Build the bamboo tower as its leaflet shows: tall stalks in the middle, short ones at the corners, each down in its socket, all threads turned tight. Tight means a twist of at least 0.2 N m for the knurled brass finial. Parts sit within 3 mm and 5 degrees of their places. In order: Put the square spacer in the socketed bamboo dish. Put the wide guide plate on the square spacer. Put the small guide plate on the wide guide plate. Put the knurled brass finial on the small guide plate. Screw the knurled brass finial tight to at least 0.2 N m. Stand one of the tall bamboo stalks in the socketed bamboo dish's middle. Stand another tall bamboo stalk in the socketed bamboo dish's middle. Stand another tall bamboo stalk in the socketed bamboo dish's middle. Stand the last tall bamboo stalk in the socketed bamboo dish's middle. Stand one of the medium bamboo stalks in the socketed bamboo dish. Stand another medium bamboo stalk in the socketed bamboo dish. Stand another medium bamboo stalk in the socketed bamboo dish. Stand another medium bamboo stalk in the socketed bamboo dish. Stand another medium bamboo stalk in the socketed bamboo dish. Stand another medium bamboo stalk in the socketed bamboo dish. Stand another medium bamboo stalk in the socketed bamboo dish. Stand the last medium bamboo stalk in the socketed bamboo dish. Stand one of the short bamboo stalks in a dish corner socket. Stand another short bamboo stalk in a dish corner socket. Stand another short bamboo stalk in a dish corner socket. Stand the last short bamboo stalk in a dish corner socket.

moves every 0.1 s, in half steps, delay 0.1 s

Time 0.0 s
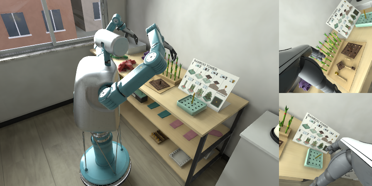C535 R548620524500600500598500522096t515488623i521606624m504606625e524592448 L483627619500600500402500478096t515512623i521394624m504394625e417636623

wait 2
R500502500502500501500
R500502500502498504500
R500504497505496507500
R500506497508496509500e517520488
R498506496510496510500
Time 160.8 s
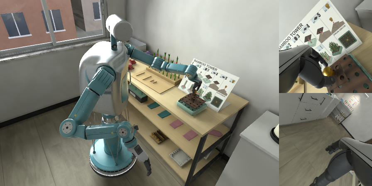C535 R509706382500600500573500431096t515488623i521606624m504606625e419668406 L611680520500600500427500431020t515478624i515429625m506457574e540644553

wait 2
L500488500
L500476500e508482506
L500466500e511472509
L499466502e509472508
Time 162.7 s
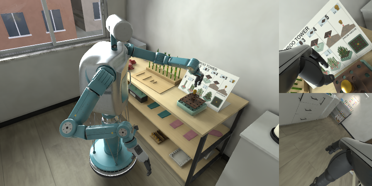C535 R509706381500600500573500431096t515488623i521606624m504606625e419668406 L616676534500600500426501433012t516472624i516434625m506457574e544638564

L465570562500504500500t500497500i500504500
L467566540499504502500t499496500i500504500
L475558524i500505500e484532538
L487546510t499496500i500505500
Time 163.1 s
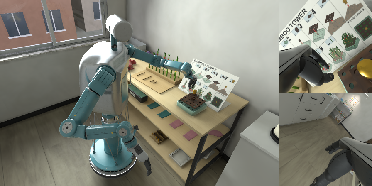C535 R509706382500600500573500431096t515488623i521606624m504606625e419668406 L610690545500600500423500436006t515469624i516439625m506457574e541651581

L493532502t500496500i500505500
L497518500t500496500i500505500
L500506500t500496500i500505500
Lt500496500i501505500
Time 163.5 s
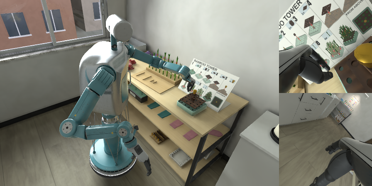C535 R509706382499600500573500431096t515488623i521606624m504606625e419668406 L609696546500600500423500436000t515464624i516445626m506457574e539654583

Lt500496500
Lt500496500
L500504500t500496500
L500508500t500497499i500505498
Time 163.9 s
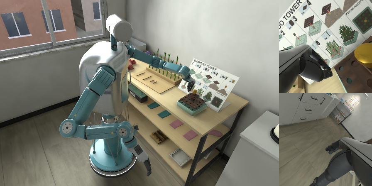C535 R509706382500600500573500431096t515488623i521606624m504606625e419668406 L609696546500600500423500436000t515461625i517448626m506457574e539654583

L500512500t501488496i502514495m500500498
L500512497t501495498i501507498m500500497
L500512497t501496499i501504499m500500497
L500512500m500500497
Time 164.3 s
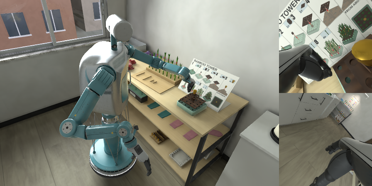C535 R509706382500600500573500431096t515488623i521606624m504606625e419668406 L609698546500600500423500436000t515460624i517450625m506456572e539655583

L500512500m500500497
L500512500t500496498m500500497
L498512499501500498500
L498510499i500503499
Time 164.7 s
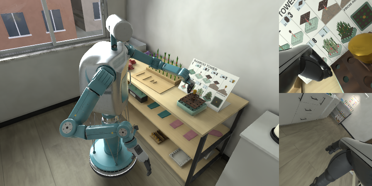C535 R509706382500600500573500431096t515488623i521606624m504606625e419668406 L609701546500600500423500436000t515461624i517450625m506456569e538656583

hold
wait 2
L501500498t501497499
L503500497i501502499
L504500495
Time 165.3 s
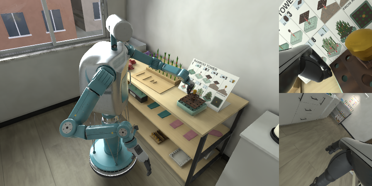C535 R509706382500600500573500431096t515488623i521606624m504606625e419668406 L609702546500600500423501436000t515461624i517450625m506456568e538656582

L504500495t500496499
Lt500496499
L501500498m500500501
Lt500496499i500499500
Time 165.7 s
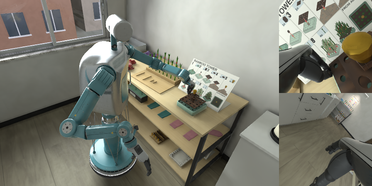C535 R509706382500600500573500431096t515488623i521606624m504606625e419668406 L609702545500600500423501436000t515462624i518451625m506456568e538656581

hold
hold
hold
Lt500497499m500500501
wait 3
Lt500496498
hold
Lm500500499
hold
Le493516489
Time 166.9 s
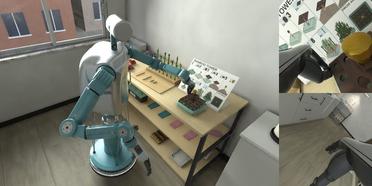C535 R509706382500600500573500431096t515488623i521606624m504606625e419668406 L609702545501600500423501436000t515462624i518451625m506456570e538656581

Lm500500499e484530479
Le480536473
L500500500e480534471
Lt500497499e480534468
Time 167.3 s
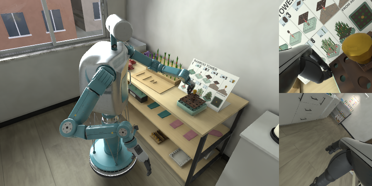C535 R509706382500600500573500431096t515488623i521606624m504606625e419667406 L609702545500600500423500436000t515462624i518451625m506456568e535661578

Le480530465
Le481526466
hold
hold
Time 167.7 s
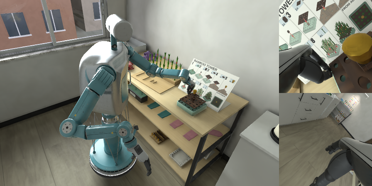C535 R509706382500600500573500431096t515488623i521606624m504606625e419668406 L609702545500600500423500436000t515463624i518451625m506456568e531667571

hold
L497488503
L496472507
L501454508i500498500
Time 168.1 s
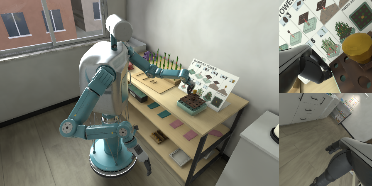C535 R509706382500600500573500431096t515488623i521606624m504606625e419668406 L609701545500600500423501436000t515463624i518452625m506456568e531668571

L508442499500502500500
L517436470499508502500
L520436441499512502500
L495446428500510500500i500498500
